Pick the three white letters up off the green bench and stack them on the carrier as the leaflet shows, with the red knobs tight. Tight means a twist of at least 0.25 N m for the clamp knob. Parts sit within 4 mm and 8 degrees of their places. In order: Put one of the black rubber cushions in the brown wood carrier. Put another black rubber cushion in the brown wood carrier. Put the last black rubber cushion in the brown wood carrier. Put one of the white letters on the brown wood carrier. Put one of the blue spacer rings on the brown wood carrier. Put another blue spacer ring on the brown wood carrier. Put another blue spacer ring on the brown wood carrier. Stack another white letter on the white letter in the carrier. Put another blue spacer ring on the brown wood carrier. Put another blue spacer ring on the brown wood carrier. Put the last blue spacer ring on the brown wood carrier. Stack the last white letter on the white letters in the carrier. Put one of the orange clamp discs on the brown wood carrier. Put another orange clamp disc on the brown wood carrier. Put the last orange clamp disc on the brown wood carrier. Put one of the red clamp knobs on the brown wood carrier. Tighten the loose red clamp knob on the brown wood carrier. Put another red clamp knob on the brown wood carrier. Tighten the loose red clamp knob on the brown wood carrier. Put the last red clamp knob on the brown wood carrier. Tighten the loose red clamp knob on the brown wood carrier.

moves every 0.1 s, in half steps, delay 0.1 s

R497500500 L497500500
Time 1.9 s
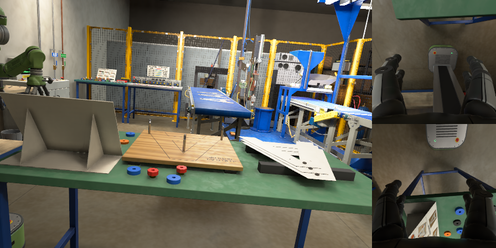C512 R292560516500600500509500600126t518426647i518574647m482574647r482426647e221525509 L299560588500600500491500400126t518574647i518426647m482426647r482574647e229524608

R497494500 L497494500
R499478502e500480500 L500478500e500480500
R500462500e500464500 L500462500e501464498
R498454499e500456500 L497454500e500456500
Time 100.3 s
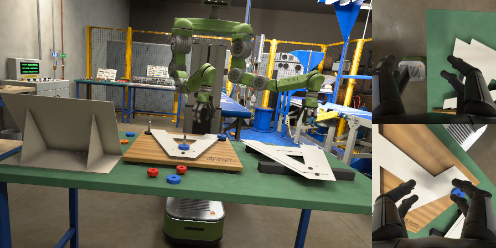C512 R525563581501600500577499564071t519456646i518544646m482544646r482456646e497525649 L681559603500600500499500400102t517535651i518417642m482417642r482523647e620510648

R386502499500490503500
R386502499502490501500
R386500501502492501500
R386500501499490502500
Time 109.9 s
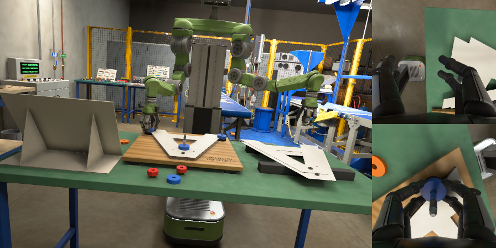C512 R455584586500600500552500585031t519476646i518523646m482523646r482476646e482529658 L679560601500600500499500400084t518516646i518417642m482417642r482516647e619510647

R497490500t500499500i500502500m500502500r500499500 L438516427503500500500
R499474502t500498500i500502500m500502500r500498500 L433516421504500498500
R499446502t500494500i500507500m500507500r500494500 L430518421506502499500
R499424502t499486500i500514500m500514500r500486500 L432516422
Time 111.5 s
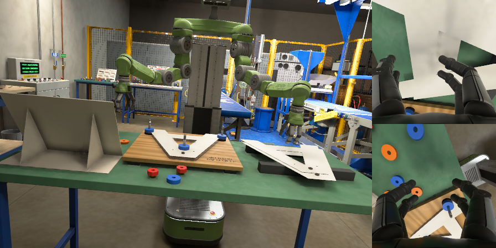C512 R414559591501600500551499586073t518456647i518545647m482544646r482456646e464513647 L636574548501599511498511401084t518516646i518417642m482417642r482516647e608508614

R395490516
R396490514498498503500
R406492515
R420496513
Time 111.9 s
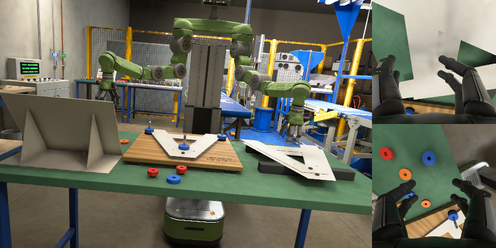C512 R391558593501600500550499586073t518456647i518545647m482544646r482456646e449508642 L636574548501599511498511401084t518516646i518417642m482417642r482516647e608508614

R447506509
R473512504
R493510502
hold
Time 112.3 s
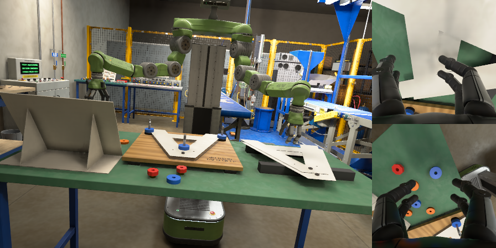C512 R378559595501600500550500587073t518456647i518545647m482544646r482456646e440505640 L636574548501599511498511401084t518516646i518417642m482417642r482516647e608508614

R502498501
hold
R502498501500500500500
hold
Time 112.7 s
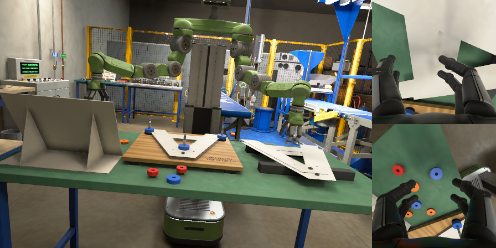C512 R378559595500600500550500587073t518456647i518545647m482544646r482456646e440505640 L636574548501599511498511401084t518516646i518417642m482417642r482516647e608508614

hold
L503500502
hold
hold
hold
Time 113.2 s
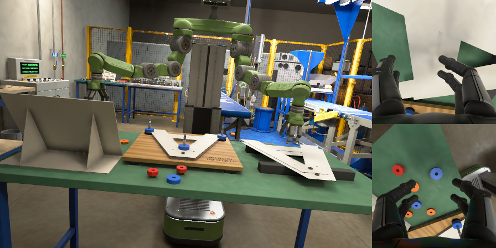C512 R378559595500600500550500587073t518456647i518545647m482544646r482456646e440505640 L636574548501599511498511401084t518516646i518417642m482417642r482516647e608508614

L503508502
L505520504
L506536505
L506546502
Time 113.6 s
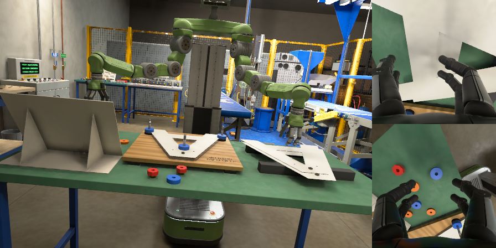C512 R378559595500600500550500587073t518456647i518545647m482544646r482456646e440505640 L637577548501599511498511401084t518516646i518417642m482417642r482516647e609508614

L503542502
L502528504497500500500
L501514511
L502504520
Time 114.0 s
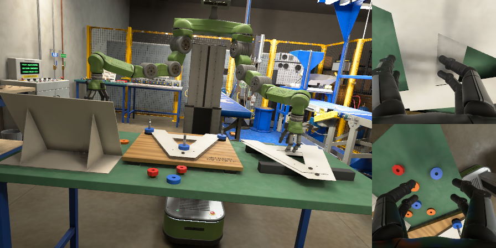C512 R378559595500600500550500587073t518456647i518545647m482544646r482456646e440505640 L637585548500599510498510401083t518516646i518417642m482417642r482515646e609511613

L503504535t500499500r500502500
L503504548t500498500r500502501
L503506561t500499500r500499500
L504508569t501494499r500497500
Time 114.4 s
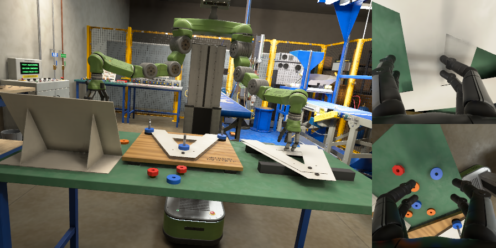C512 R377559595500600500550500587073t518456647i518545647m482544646r482456646e440505640 L637584555501600508497508400087t518519647i518417642m482417642r482522648e608515619

L504508572r500497499
L504508572t501493498e489516545
L504508569
L503508567t500496499r500497500
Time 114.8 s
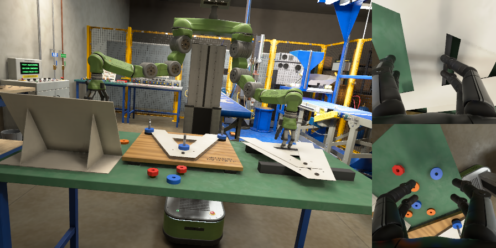C512 R378559595500600500550500587073t518456647i518545647m482544646r482456646e440504640 L638584569501600508497508400086t519519648i518417642m482417642r482522647e604521634

L504508562t500498499
L503508557
L502508545
L502506532r500499500
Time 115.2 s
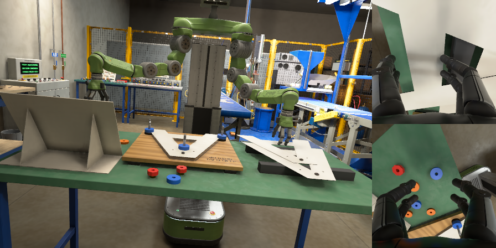C512 R378559595500600500550500587073t518456647i518545647m482544646r482456646e440504640 L638585579501600508498508400086t519519647i518417642m482417642r482522648e602523641

L502496520
L502488507t500497499
L500492490
L499502479r500499500
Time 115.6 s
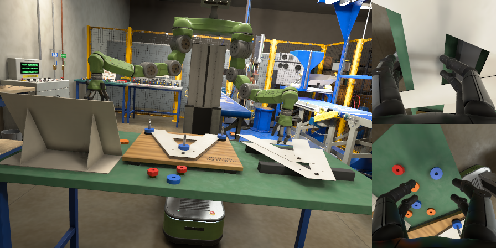C512 R378559595500600500550500587073t518456647i518545647m482544646r482456646e440504640 L638583581500600509498510400085t519517647i518417642m482417642r482522648e601524644

L500504484
L502500494
hold
hold
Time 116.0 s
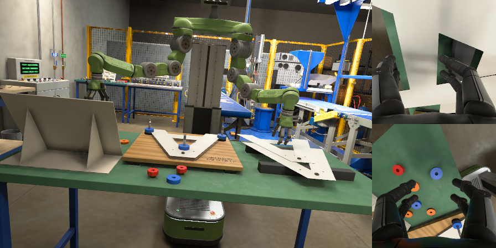C512 R378559595500600500550500587073t518456647i518545647m482544646r482456646e440504640 L638584578500599510498510401084t519516646i518417642m482417642r482521648e602523641

Re498508499 L502508504500498500500e501514498
L502516504
L502520504500498500500
L503518505
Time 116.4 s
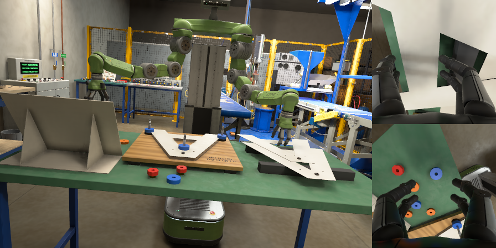C512 R378559595500600500550500587073t518456647i518545647m482544646r482456646e440506640 L638586579500599510499510401084t519516646i518417642m482417642r482521648e602525641

L503520510
L501516508
L501508506
hold
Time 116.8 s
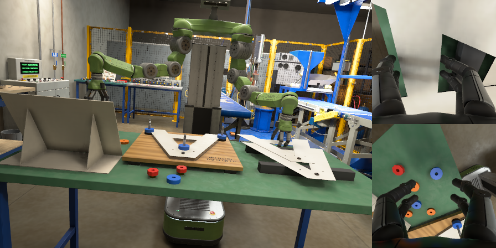C512 R378559595500600500550500587073t518456647i518545647m482544646r482456646e440505640 L638590580500599510499510401084t519516646i518417642m482417642r482521648e602526642

hold
hold
Lt499483494i500508503m500507503r500489497
Lt499477487i500510504m500510504r500488496
Lt499478487i500513506m500513506r500488496
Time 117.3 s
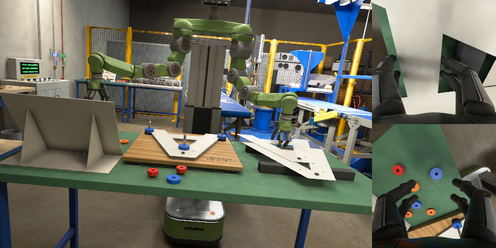C512 R378559595500600500550500587073t518456647i518545647m482544646r482456646e440505640 L638590580500599510499510401074t519510645i518420644m482420644r482516646e602527642

Lt500479485i500513505m500513505r500488495
L503494502t500480485r500488495
Lt500480485r500489494
Lr500489494
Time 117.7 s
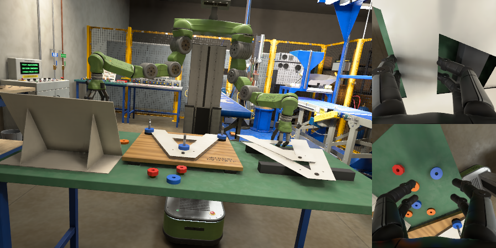C512 R378559595500600500550500587073t518456647i518545647m482544646r482456646e440505640 L638591580500599512499512401069t518505641i518419643m482420644r482503641e602527641

Li500516506m500515506r500489494
Li500517506r500489493
hold
hold
L499484502
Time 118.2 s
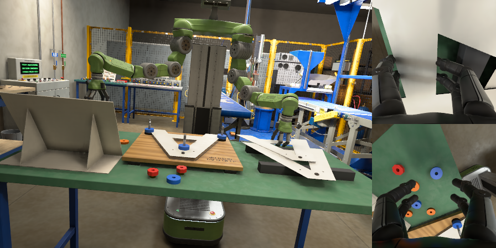C512 R378559595500600500550500587073t518456647i518545647m482544646r482456646e440505640 L638591580500599512499512401069t518502639i518418642m482418643r482500639e602526641

L499476502
L500464500
L499454502
L496442502i500519507r500492495
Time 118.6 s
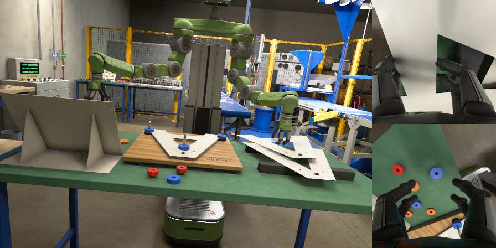C512 R378559595500600500550500587073t518456647i518545647m482544646r482456646e440505640 L638588580500599512499512401068t518501638i518417642m482418643r482500640e602526641

L492428501
L489432501
L489444501r500491494
L490464503i500515506
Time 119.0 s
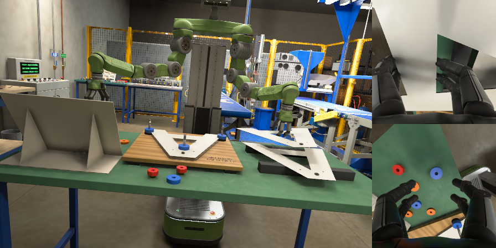C512 R378559595500600500550500587073t518456647i518545647m482544646r482456646e440505640 L636576580500599511499511401067t518501638i518418642m482419643r482500640e602522642

L494474501
L496484502
hold
hold
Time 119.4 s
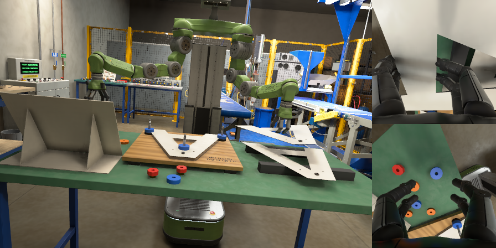C512 R378559595500600500550500587073t518456647i518545647m482544646r482456646e440505640 L635573580500599512499512401068t518501638i518417642m482419643r482500640e601520642

L493484502
L482478501
L464470497
L447464496496500502500
L430458495498500503500
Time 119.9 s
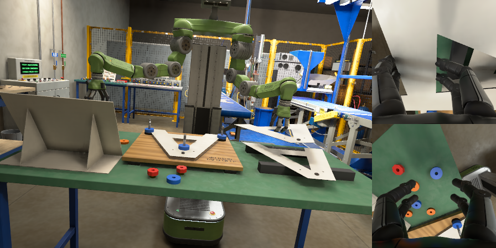C512 R378559595500600500550500587073t518456647i518545647m482544646r482456646e440505640 L631571579500599512499512401068t518501638i518417642m482419643r482500640e600519642

Re500502497 L417454492e475480506
L408456490499502502500
L407464492
L405474491498502503500
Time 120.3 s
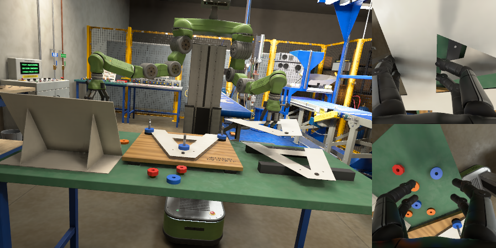C512 R378559595500600500550500587073t518456647i518545647m482544646r482456646e440506640 L614563577499599513499513401067t518500638i518417642m482419643r482500640e594515643

L405482491499500504500
L405486491
L403490489498500503500
L403492489496502505500
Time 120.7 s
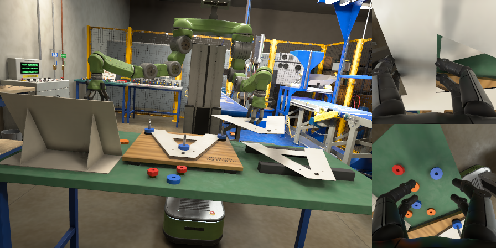C512 R378559595500600500550500587073t518456647i518545647m482544646r482456646e440506640 L593561575498599514498514401068t518500638i518417642m482418643r482500640e588514641

L404492492496502505500
L404492492
L405492491498500503500
L405490491
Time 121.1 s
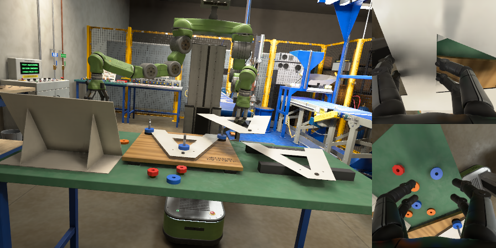C512 R378559595500600500550500587073t518456647i518545647m482544646r482456646e440506640 L572561572497599515497515401068t518500638i518417642m482418643r482500640e582515638

L405490491496502505500
L405490491496502505500
L405490491
L405488491496500505500
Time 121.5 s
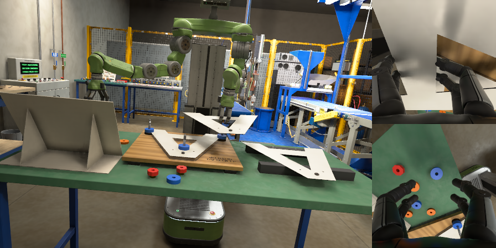C512 R378559595500600500550500587073t518456647i518545647m482544646r482456646e440506640 L551562569496598517496517401068t518500638i518417642m482418643r482500640e575516632

L405488491
L405492491496500505500
L406496489
L408502490
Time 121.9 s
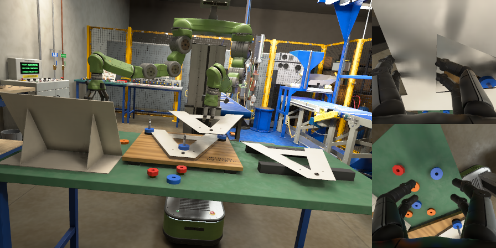C512 R377559595500600500550500587073t518456647i518545647m482544646r482456646e441506640 L530562567494598518495518402067t518500638i518417642m482419643r482500640e565516625

L412508491495502503500
L424512493496502505500
L439512493
L463510496
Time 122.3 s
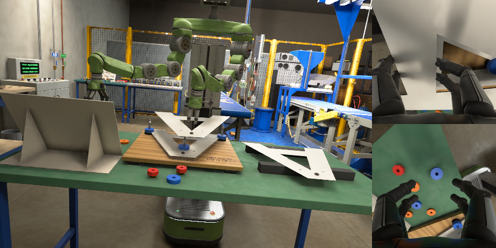C512 R377560595500600500550500587073t518456647i518545647m482544646r482456646e441506640 L510566564494598520494519402067t518500638i518417642m482418643r482500640e554513619

L483504499
L497498500
L503492500
hold
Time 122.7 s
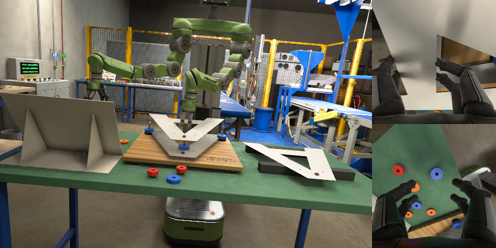C512 R377560595500600500550500587073t518456647i518545647m482544646r482456646e441506640 L504570564493598519494519402067t518500638i518417642m482419643r482500640e551512617

hold
L503490500493500502500
L504492498
L506496499496500502500
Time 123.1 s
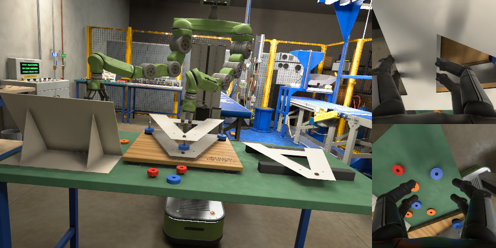C512 R378560595500600500550500587073t518456647i518545647m482544646r482456646e441506640 L504570563492598518494518402067t518500638i518417642m482419643r482500640e551512617

L504502501
L503508500499500502500
L503510500
L503510500497500500500
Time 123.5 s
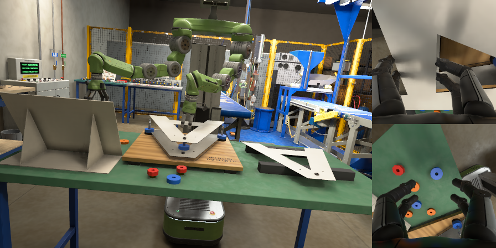C512 R378559595500600500550500587073t518456647i518545647m482544646r482456646e441506640 L505572563491598519494519402067t518500638i518417642m482419643r482500640e552512617

L502508501497500500500
L502504501497500500500
R503496505 L503502502
L505502507
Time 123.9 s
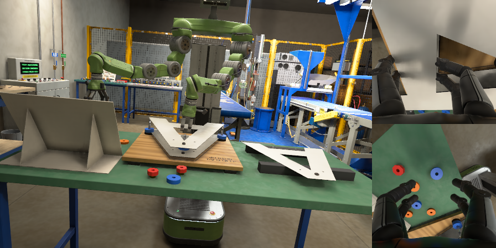C512 R377560595500600500550500587073t518456647i518545647m482544646r482456646e441506640 L505576562491597521494520402067t518500638i518417642m482419643r482500640e551511616

L503502510
L502500507
L502500504494500501500
L502502501
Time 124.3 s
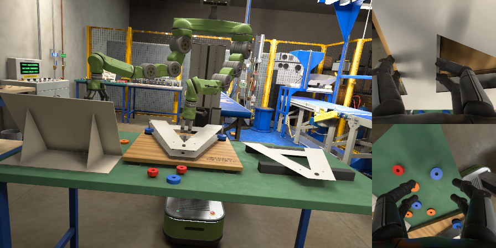C512 R378559595500600500550500587073t518456647i518545647m482544646r482456646e441506640 L505579563491597521494520402067t518500638i518417642m482419643r482500640e552513617

L502506501
L502510501492500501500
L503514500489500501500
L503510500
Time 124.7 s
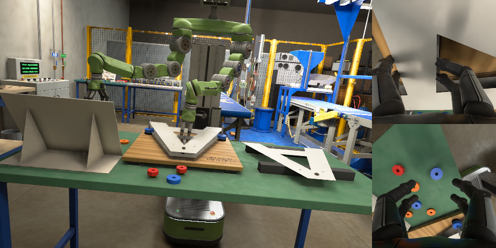C512 R377560595500600500550500587073t518456647i518545647m482544646r482456646e441506640 L505583563491598519494519402067t518500638i518417642m482419643r482500640e552514617

L502502501492500501500
L502496501492500501500
hold
hold
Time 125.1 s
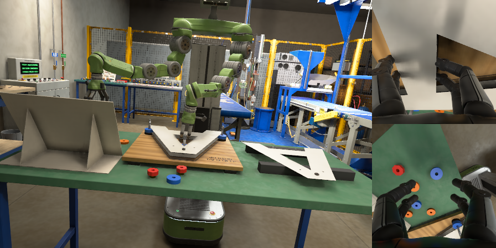C512 R378559595500600500550500587073t518456647i518545647m482544646r482456646e441506640 L505586563491598516494515401067t518500638i518417641m482419643r482500640e552515618

hold
Lt500503502i500502502m500497499r500508504
Lt500517507i500505504m500495498r500510504
L503492502494500501500t500518507i500505504m500495497r500510504
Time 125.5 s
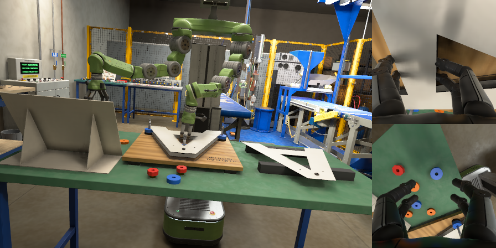C512 R378560595500600500550500587073t518456647i518545647m482544646r482456646e441506640 L505586563491598516494515401068t518500638i518416641m482418643r482501641e552515618

Lt500517504m500498498r500508501
Lt500515502m500501500r500507500
Lt500514501i500502501m500502501r500506500
L503508502501500498500i500500499r500508500
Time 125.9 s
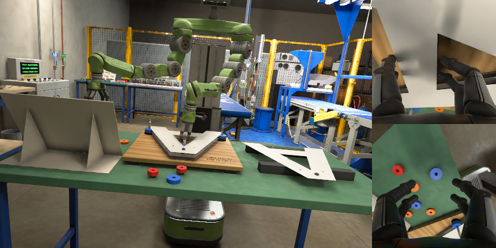C512 R378559595500600500550500587073t518456647i518545647m482544646r482456646e441506640 L505585563491599513494513401088t518521644i518418643m482414641r482513644e552516619

Lt500504500i500496497r500507501
Li500496497
Li500498498
Lt500499500i500501500
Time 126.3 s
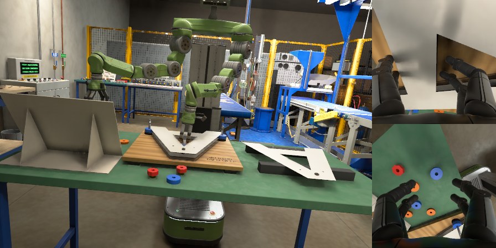C512 R378560595500600500550500587073t518456647i518545647m482544646r482456646e441506640 L505586563492599514494514401100t518530645i518414641m482416642r482521645e552516619

Lt500496501i500503502r500501501
Lt500494501
Lt500494501
hold
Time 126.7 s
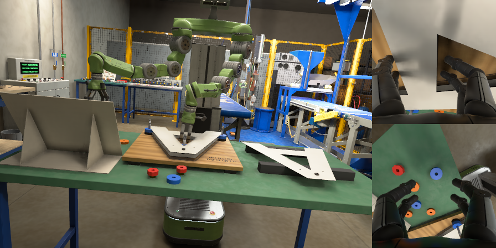C512 R378559595500600500550500587073t518456647i518545647m482544646r482456646e441506640 L505586563492599514494513401096t518527646i518415641m482416642r482522646e552516619

L504498501i500502501
hold
L503498502i500504502
Li500505503
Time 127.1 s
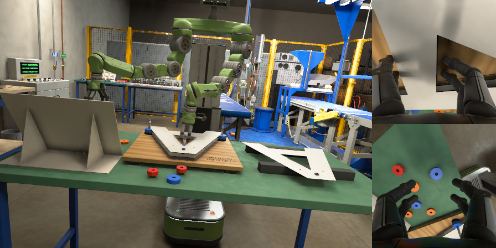C512 R378559595500600500550500587073t518456647i518545647m482544646r482456646e441506640 L505586563492599514494514401091t518523646i518416642m482416642r482523646e552516619

Li500505503
R503504502 L502496504i500505503
R503516502 L502496507i500506503
R506538505 L502488507
R507562508500502500500 L502476504t500501500i500503501
